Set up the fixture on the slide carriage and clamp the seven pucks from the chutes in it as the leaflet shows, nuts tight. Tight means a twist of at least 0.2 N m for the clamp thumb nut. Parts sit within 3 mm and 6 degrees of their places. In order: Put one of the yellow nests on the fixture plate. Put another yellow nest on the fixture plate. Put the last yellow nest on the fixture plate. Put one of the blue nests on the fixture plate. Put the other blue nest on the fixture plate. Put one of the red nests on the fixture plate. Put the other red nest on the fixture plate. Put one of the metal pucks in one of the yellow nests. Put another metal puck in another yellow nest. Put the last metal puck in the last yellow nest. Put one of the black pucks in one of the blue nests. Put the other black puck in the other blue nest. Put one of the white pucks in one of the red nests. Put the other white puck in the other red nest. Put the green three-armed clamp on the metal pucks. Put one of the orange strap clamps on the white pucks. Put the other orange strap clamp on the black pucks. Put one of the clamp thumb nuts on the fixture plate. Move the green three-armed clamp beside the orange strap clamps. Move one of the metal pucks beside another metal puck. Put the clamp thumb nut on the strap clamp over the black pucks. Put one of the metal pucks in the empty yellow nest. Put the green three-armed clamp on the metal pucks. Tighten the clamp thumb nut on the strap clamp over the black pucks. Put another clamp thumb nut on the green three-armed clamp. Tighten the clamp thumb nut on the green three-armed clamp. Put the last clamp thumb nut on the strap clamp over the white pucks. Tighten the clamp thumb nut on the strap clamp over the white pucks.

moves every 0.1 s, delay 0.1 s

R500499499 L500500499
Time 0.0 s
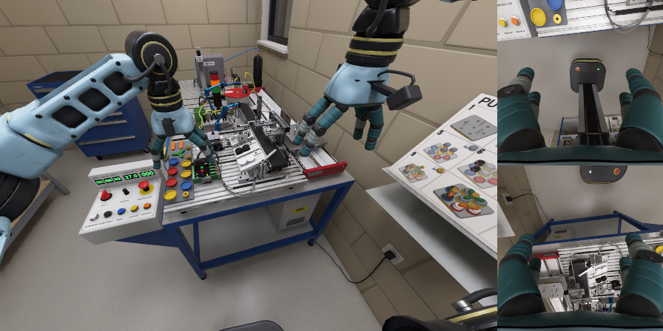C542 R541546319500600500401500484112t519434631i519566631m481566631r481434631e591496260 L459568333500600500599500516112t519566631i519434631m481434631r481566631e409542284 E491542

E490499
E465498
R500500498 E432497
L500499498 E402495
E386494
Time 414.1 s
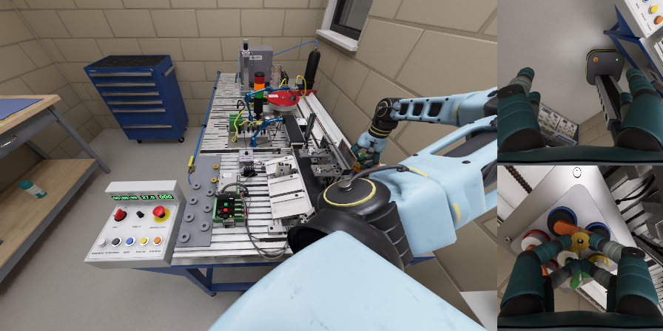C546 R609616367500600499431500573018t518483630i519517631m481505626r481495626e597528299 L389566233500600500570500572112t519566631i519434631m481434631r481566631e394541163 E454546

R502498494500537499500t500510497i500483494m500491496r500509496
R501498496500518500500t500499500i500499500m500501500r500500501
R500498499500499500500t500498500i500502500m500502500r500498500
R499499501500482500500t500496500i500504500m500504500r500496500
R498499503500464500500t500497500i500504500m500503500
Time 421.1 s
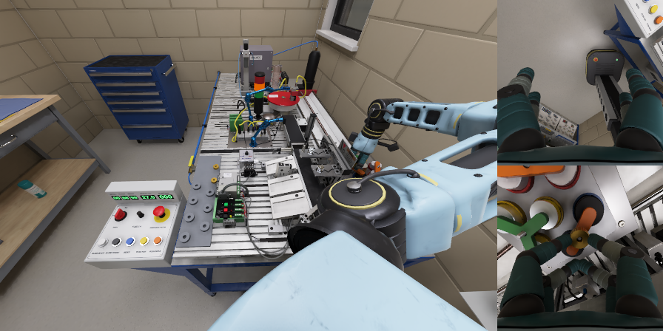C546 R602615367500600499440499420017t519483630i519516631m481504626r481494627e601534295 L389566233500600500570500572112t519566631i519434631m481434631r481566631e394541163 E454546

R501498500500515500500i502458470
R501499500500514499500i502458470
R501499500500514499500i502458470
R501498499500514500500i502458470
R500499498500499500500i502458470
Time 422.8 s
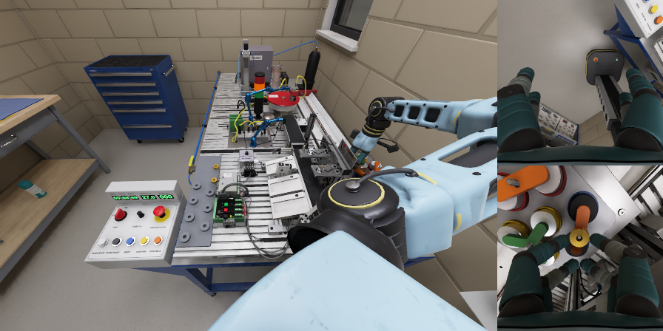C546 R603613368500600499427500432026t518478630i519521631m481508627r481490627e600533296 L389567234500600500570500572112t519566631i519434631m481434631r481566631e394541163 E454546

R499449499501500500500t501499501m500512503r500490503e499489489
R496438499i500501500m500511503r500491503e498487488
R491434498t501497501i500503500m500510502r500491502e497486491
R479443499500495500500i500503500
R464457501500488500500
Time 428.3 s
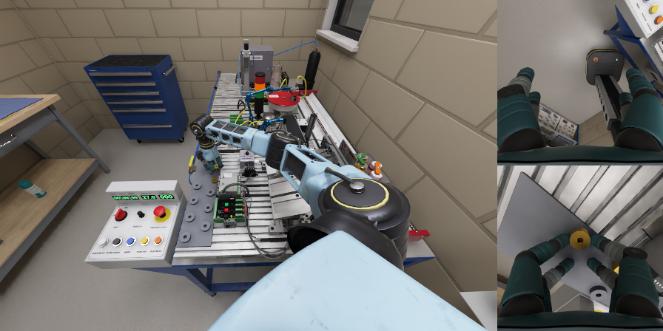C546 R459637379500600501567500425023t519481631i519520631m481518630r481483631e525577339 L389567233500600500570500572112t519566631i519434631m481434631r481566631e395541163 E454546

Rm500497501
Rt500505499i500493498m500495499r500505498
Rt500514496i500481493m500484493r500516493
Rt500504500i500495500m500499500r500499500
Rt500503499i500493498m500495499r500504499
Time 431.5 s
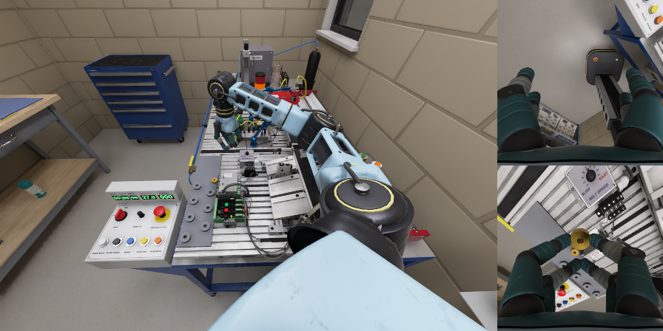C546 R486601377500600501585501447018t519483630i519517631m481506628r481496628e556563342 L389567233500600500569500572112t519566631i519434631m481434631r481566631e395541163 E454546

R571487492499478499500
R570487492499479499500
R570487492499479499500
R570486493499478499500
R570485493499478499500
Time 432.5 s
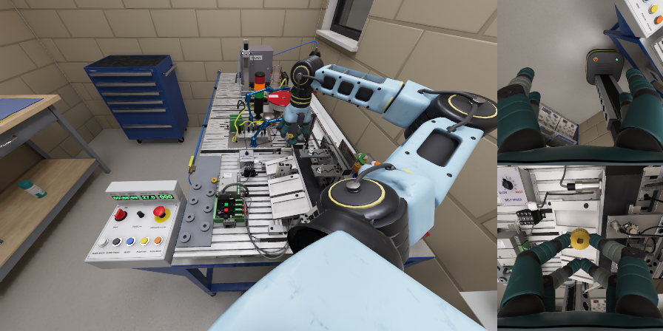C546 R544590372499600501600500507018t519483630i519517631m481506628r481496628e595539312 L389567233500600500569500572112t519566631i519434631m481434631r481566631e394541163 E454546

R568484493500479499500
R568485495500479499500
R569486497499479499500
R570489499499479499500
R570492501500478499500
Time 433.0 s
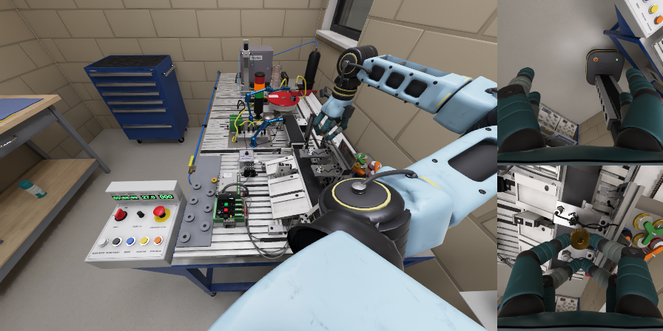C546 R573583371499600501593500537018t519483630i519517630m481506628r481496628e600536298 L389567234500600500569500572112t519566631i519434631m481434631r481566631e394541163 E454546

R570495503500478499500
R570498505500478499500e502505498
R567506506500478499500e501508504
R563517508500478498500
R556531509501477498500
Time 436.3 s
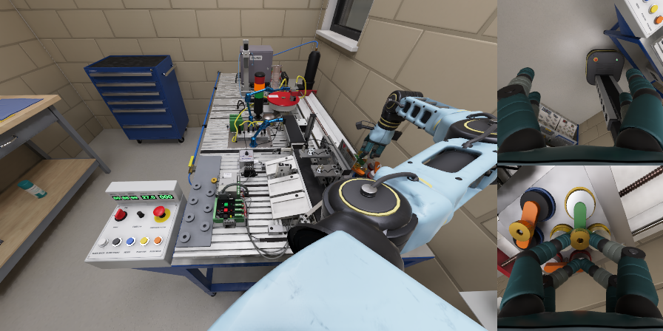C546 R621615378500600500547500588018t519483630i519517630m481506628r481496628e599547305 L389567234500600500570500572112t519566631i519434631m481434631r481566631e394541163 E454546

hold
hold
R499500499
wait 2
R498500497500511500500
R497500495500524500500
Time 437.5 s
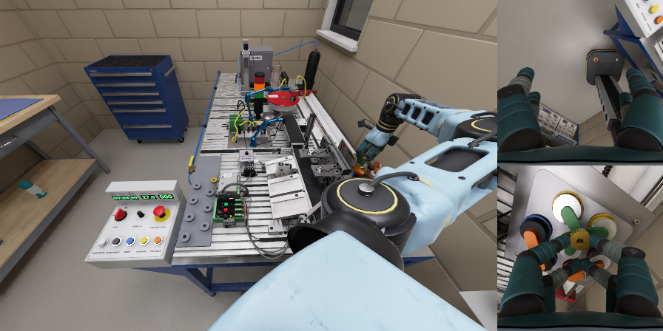C546 R618615376500600500594500533018t519483630i519517630m481506628r481496628e600544303 L389566234500600500569500572112t519566631i519434631m481434631r481566631e394541164 E454546

R487500500500575501500e499494500
R488500503500575501500
R489500506500575500500
R491500508500575500500
R493500509500575500500i500469482e495498510
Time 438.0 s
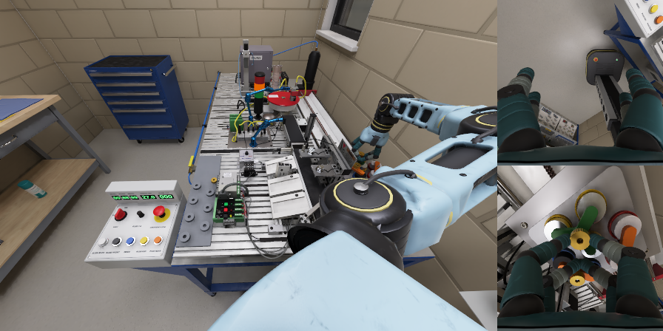C546 R614615377500600500573500431018t519483630i519517630m481506628r481496628e599541304 L389566234500600500569500572112t519566631i519434631m481434631r481566631e394541163 E454546

R495500511501576501500
R498500511501576500500
R501500511500575500500
R503500511500575500500
R506500510500575500500e493504513
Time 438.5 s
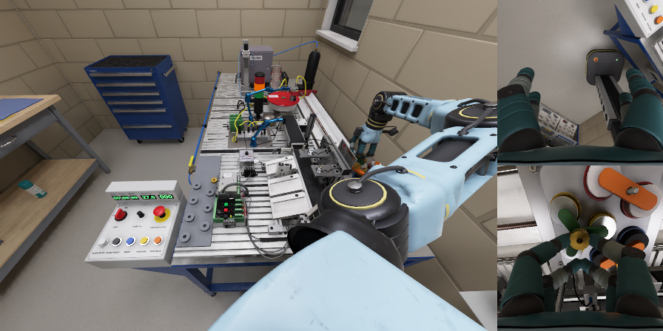C546 R612615381500600500472500404018t519483630i519516630m481506628r481496628e596541310 L389567234500600500570500572112t519566631i519434631m481434631r481566631e394541163 E454546

R508500508501575500500
R510500506501575500500
R511500504501575500500
R512500501500575500500
R512500498500576501500
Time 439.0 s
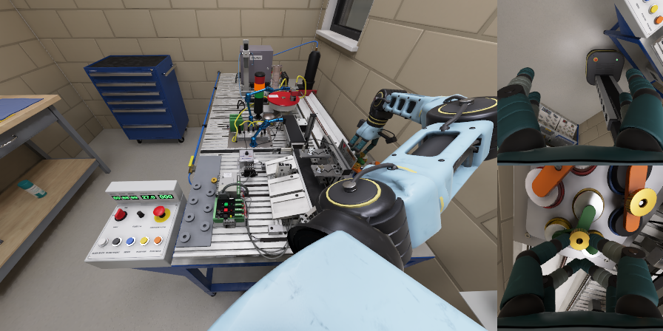C546 R616615385500600500402500482018t519483630i519516630m481506628r481496628e594541314 L389567234500600500569500572112t519566631i519434631m481434631r481566631e394541163 E454546

R512500495500576501500e499500501
R511500493501575500500e501497498
R509500490500575500500e502496496
R507500489500573500500
R505500489500562500500
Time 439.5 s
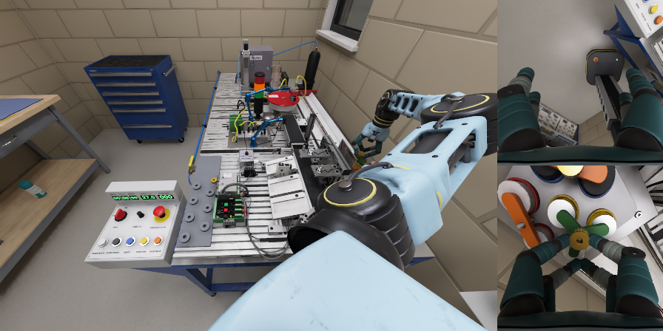C546 R621615383500600500439500579018t519483630i519516630m481506628r481496628e594540314 L389567234500600500569500572112t519566631i519434631m481434631r481566631e394541163 E454546

R502500491500547500500t500514495i500476489m500483491r500517491
R501500494500527500500t500505498i500491497m500494497r500506497
R500500497500509500500t500499500i500501500m500501500r500499500
R499500500500490500500t500497500i500503500m500503500r500497500
R498499503500473500500t500495500i500504500m500505500r500495500
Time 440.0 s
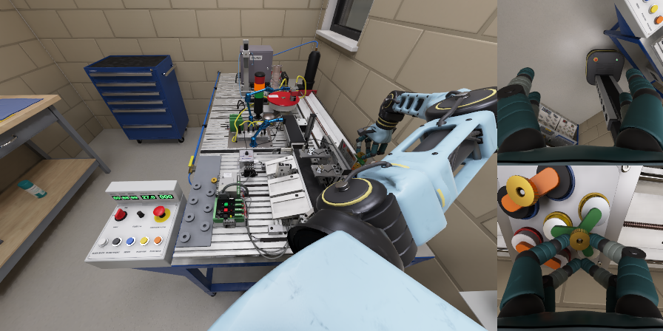C546 R622615381500600500485500599021t519481630i519518630m481508628r481494628e594538313 L389567234500600500570500572112t519566631i519434631m481434631r481566631e394541163 E454546

R497499506500454500500t500494500i500506500m500511501r500488501
R495499507500439500500m500512502r500487502
R493499507501430500500t500500501i500502500m500510502r500489502
R491499506501427500500m500506502r500493502e501507500
R490499504501426499500m500504501r500496501e503506498
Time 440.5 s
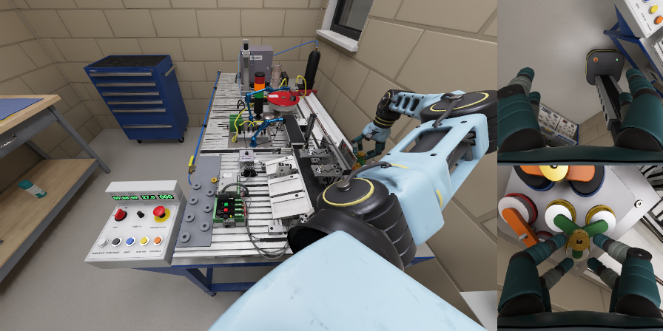C546 R620615384500600500422500562032t519476631i519524631m481520630r481481630e593541314 L389567234500600500570500572112t519566631i519434631m481434631r481566631e394541163 E454546

R488499502500425499500r500497501e503505498
R488499499500425499500e504502495
R488498497500425500500
R489499494500425500500
R491499491500425500500
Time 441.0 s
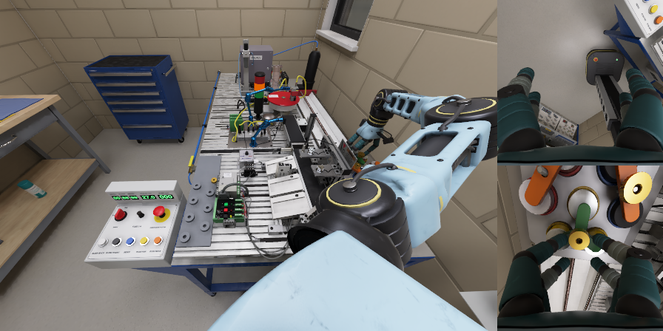C546 R615615384500600500409500459030t519477631i519524631m481523631r481477631e595542312 L389567234500600500570500572112t519566631i519434631m481434631r481566631e394541163 E454546

R493499489500425500500
R494499488500425500500e507498486
R497499487500425500500e508501485
R499499487500425500500e508503485
R502499487500425500500
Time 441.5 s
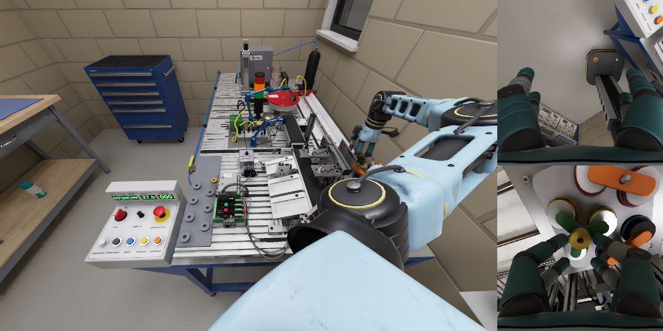C546 R612616380500600500495500400030t519477631i519524631m481523631r481477631e598541307 L389567234500600500570500572112t519566631i519434631m481434631r481566631e394541163 E454546

R504499487500425500500
R507499488500425500500
R509499490500425500500
R511499492500425500500e504507494
R512499495500425500500e503509496
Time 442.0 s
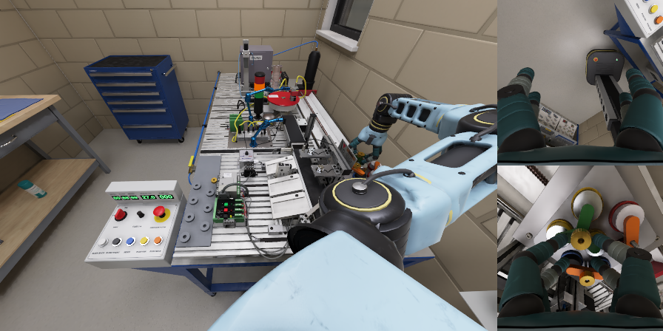C546 R614615376500600500587500450030t519477631i519524631m481523631r481477631e600542303 L389567234500600500569500572112t519566631i519434631m481434631r481566631e394541163 E454546

R512499498500425500500e502510500
R512499500500425499500e500507502
R511500503500425499500e499509506
R509499505500427499500t500506500i500495501m500496501r500505500
R507499505500441500500i500491501
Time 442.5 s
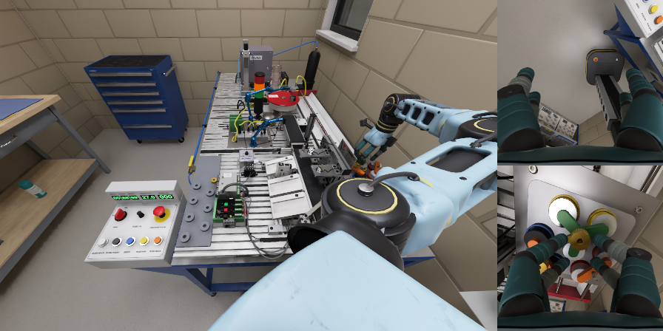C546 R619615376500600500584500554030t519477631i519523631m481523631r481477631e600546304 L389566234500600500569500572112t519566631i519434631m481434631r481566631e394541163 E454546

R505499503500458500500t500506500i500496500m500495500r500505500
R503499502500476500500t500501500i500495500m500494500r500505500
R501499500t500508497i500489496m500488496r500511496
Rt500516493i500477489m500478490r500521490
Rt500522489i500469483m500473484r500527484
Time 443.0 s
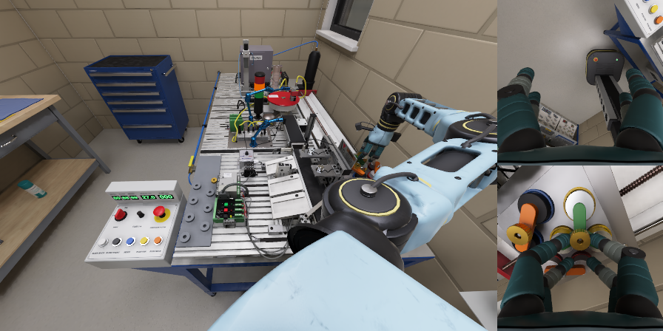C546 R621615378500600500548500588020t519482631i519518631m481512630r481488630e599547305 L389567234500600500570500572112t519566631i519434631m481434631r481566631e394541163 E454546

Rt500521490i500470484m500480488r500520489
Rt500522490i500469484m500483490
Ri500468483m500483490r500517490
Rr500518490
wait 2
R499498497500511500500
R498498496500524500500
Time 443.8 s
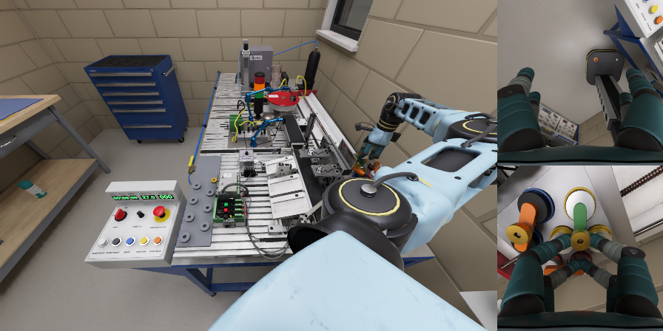C546 R621616378500600500549500587017t519484630i519517631m481505627r481495626e599547305 L389567234500600500570500572112t519566631i519434631m481434631r481566631e394541163 E454546

R496498494501543500500
R493498493501559500500e503494493
R491498493501570500500t500521491i500469484m500483490r500516490e503494493
R489498495500574501500e501494495
R489498498501575501500e500493498
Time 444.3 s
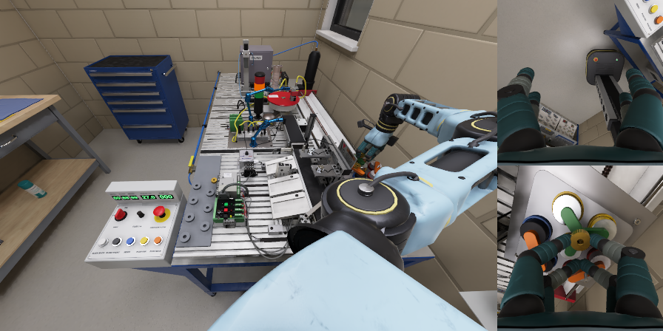C546 R618616376501600500595499533017t519484631i519517631m481505627r481495626e600544303 L389567234500600500570500572112t519566631i519434631m481434631r481566631e394541163 E454546

R489498500501575501500e499493501
R489498503501575501500e498494503
R490498505500575501500t500520491i500470485m500484491r500515491e497497506
R492498507500576500500
R494498509500576500500
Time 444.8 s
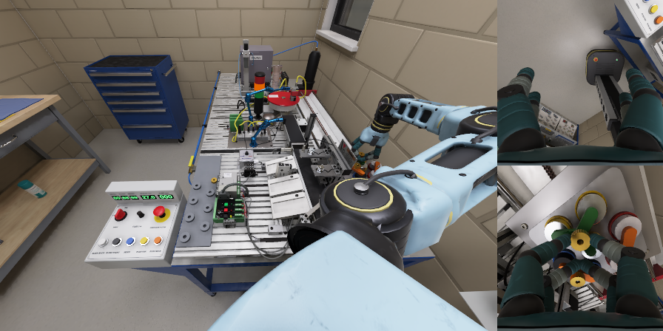C546 R614615377500600500572500431018t518484631i519517631m481505627r481495626e599542304 L389567234500600500570500572112t519566631i519434631m481434631r481566631e394541163 E454546

R496498510501576500500t500519492i500471485m500485492r500515492
R499498510501575500500r500514492
R501498510501575500500e494500512
R504498510500575500500i500472486m500486492r500514493e493502512
R506498509500575500500e493503513
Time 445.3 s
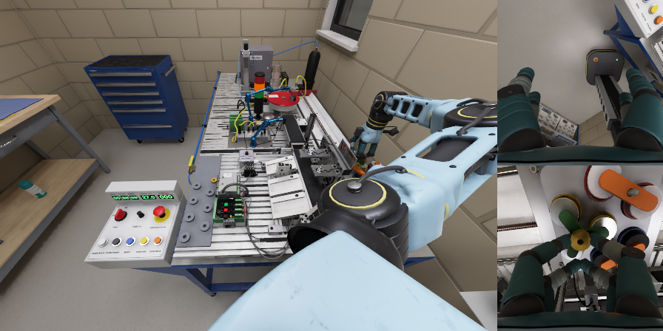C546 R613615381500600500471500404018t518484631i519518631m481506627r481495627e596541309 L389567233500600500570500572112t519566631i519434631m481434631r481566631e394541163 E454546

R508498507500575500500t501517493m500487493r500513493e493501511
R510498505500575500500e494501509
R511498503500575500500i500473487r500512493e495502507
R512498500500575500500
R512498498500575499500m500488493
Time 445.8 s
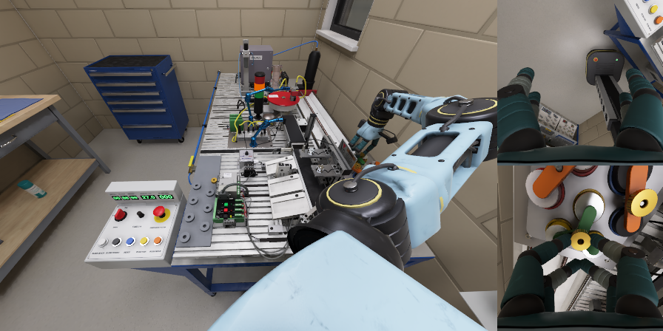C546 R616615384499600500402499482018t519484631i519518631m481506627r481495627e594542314 L389567233500600500570500572112t519566631i519434631m481434631r481566631e394541163 E454546

R511498495500575499500r500512494
R510498493500575500500
R509498491500575500500
R507498489500573500500e502493495
R504498490500562500500
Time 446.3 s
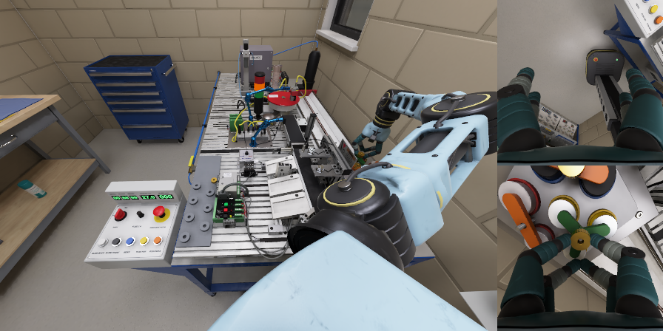C546 R621615383500600500439500580018t519484631i519518631m481506627r481495627e593539314 L389566234500600500569500572112t519566631i519434631m481434631r481566631e394541163 E454546

R502498492500547500500t500512496i500480492m500491496r500509496
R501498494500527500500t500504499i500493498m500497499r500503499
R501498497500509500500t500499500i500501500m500501500r500499500
R500498501500490500500t500497500i500503500m500503500r500497500
R500498503500474500500t500496500i500505500m500505500r500495500
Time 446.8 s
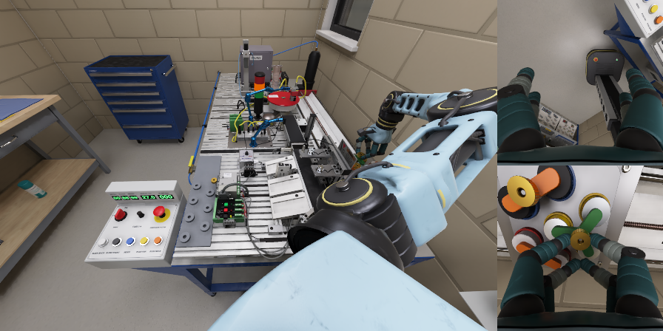C546 R622615380500600500485500599021t519482631i519519632m481507628r481493628e594538313 L389567234500600500570500572112t519566631i519434631m481434631r481566631e394541163 E454546

R498498506500455500500t500494500i500506500m500511502r500489502
R496499507500439500500i500503500m500512503r500488503
R493499508500430500500t500498500m500510503r500489503
R491499506500426500500t500501500i500499500m500507502e501509501
R489499504500425500500r500496501
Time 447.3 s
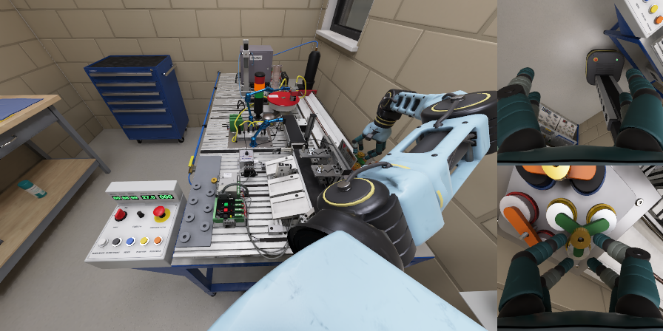C546 R620615384500600500422500562032t519476631i519524631m481520630r481480630e593541314 L389567233500600500570500572112t519566631i519434631m481434631r481566631e394541163 E454546

R489499502500425500500
R489499499500425499500r500498500
R489499497501425500500m500501500
R490499494501425500500
R490499492500425500500e506499489
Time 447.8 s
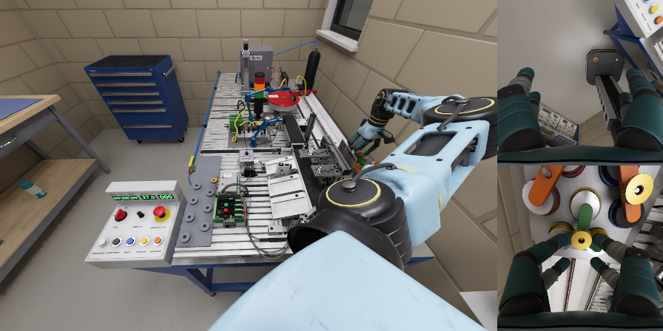C546 R616615384500600500409500458030t519477631i519523631m481523631r481477631e595541313 L389567233500600500569500572112t519566631i519434631m481434631r481566631e394541163 E454546

R492498490500425500500e507500487
R494498489500425500500e507500487
R497499487500425500500e507499486
R499499487500425500500e507501486
R502499487500425500500e507503488
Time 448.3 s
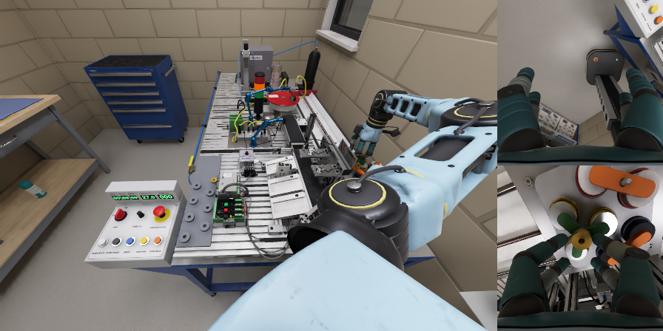C546 R613615380500600500496500400030t519477631i519523631m481523631r481477631e598541307 L389567234500600500569500572112t519566631i519434631m481434631r481566631e394541163 E454546

R504499488500425500500
R507499489500425500500
R508499490500425500500
R510499492500425500500
R511499495500425500500e503509495
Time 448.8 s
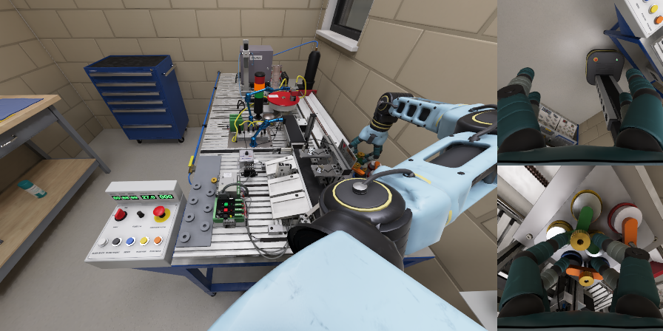C546 R615615376500600500587500451030t519477631i519523631m481523631r481477631e600542303 L389567234500600500570500572112t519566631i519434631m481434631r481566631e394541163 E454546

R512500498500425500500
R511500500500424500500
R511499503500424500500
R510499504500427499500t500506500i500494500m500495500r500504500
R507499504500441499500
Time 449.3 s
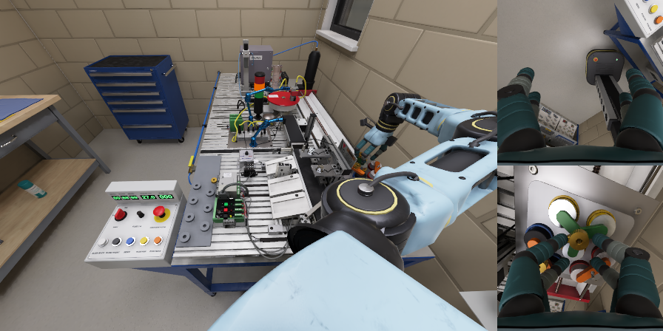C546 R620615376500600500583500555029t519477631i519523631m481523631r481477631e600545304 L389566234500600500569500572112t519566631i519434631m481434631r481566631e394541163 E454546

R504499503501458500500t500506500i500494500m500495500r500504500
R503499501500476500500t500500499i500495499m500495500r500504500
R502499500i500499499m500496500r500504500
Rr500504500
Rt500510497i500487495m500490496r500509496
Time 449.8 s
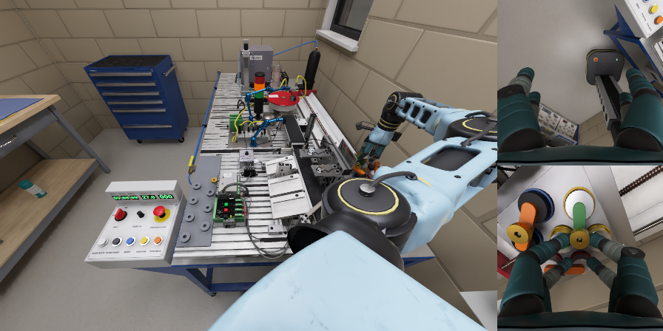C546 R621615378500600500548500588022t519480631i519519631m481516631r481483631e599546306 L389567234500600500569500572112t519566631i519434631m481434631r481566631e394541163 E454546

Rt500518494i500476490m500480490r500520491
Rt500523490i500468483m500472484r500527485
R499499498501506500500m500480488r500520489e502503497
R499499497501517500500i500468483
R497499495501533500500
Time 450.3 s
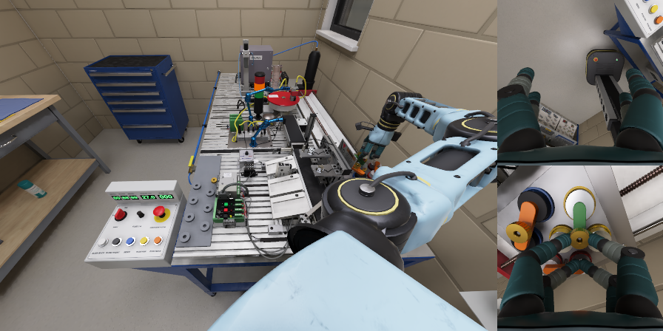C546 R621615378500600500551500586018t519483630i519517631m481504626r481494627e600547305 L389566234500600500570500572112t519566631i519434631m481434631r481566631e394541163 E454546

R494499493500551500500
R492499493500565501500
R490499494500572501500e502494494
R488498496500575501500
R488499498500576500500
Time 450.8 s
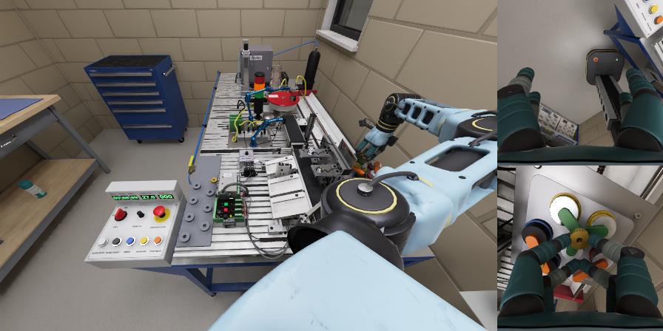C546 R618615376500600500597500523018t519483630i519516631m481504626r481494627e600544303 L389567234500600500570500572112t519566631i519434631m481434631r481566631e394541163 E454546

R488499501500576500500
R489499503501575500500e498495503
R490498506501575501500
R492498508501575501500
R494498509500576501500
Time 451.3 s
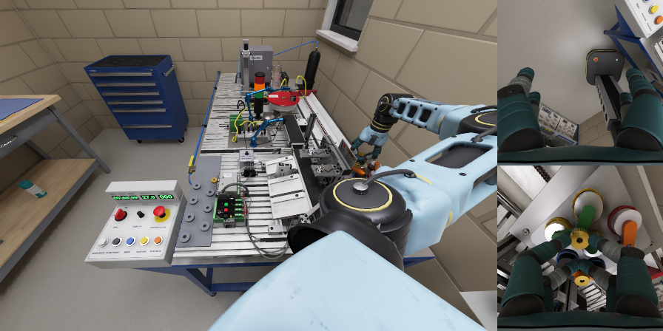C546 R613615377500600500565500424018t519483630i519517631m481504626r481494627e599541304 L389567234500600500569500572112t519566631i519434631m481434631r481566631e394541163 E454546

R496499510500576500500e494499512
R499499511500575500500e494502513
R502498510500575500500
R504498510501575500500
R507498508501576500500
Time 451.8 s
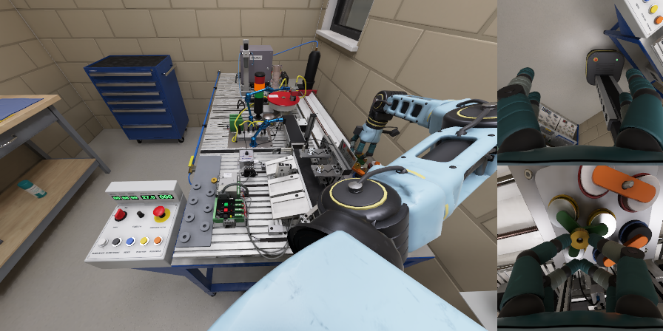C546 R613615382499600500461500408018t519483630i519517631m481504626r481494627e596541310 L389567234500600500570500572112t519566631i519434631m481434631r481566631e394541163 E454546

R508499507500575500500
R510498505500575500500
R511499502500575500500e496503508
R512498500500575499500e497502505
R512498497500575500500e498500503
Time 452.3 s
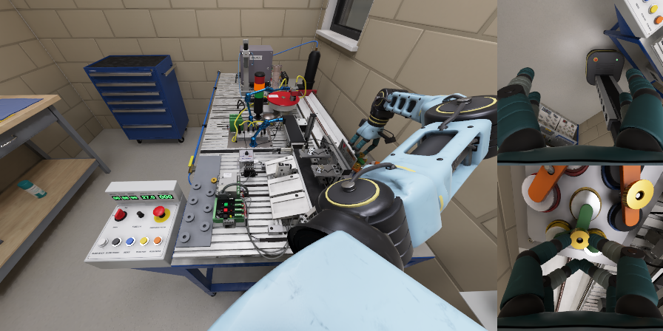C546 R616615385499600500400499493018t519483630i519517631m481504626r481494627e594542314 L389567233500600500570500572112t519566631i519434631m481434631r481566631e394541163 E454546

R511498495500575500500e498497501
R510498492500576500500e500496499
R508498490500576500500
R506498490500568500500
R504498491500555500500
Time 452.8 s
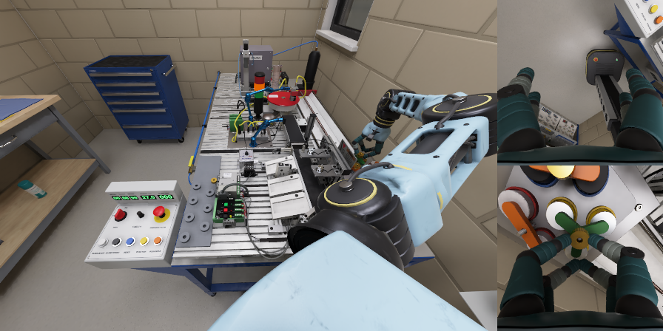C546 R621615382500600500448499586018t519483630i519516631m481504626r481494627e594540313 L389567233500600500569500572112t519566631i519434631m481434631r481566631e394541163 E454546

R502498493500537500500t500511496i500483493m500491495r500509495
R500498496500518500500t499500500i500500499m500501500r500501500
R500499499500499500500t500498500i500502500m500502500r500498500
R499499501500482500500t500496500i500504500m500504500r500496500
R498500504500464500500t501496500i500504500m500503500r500496500
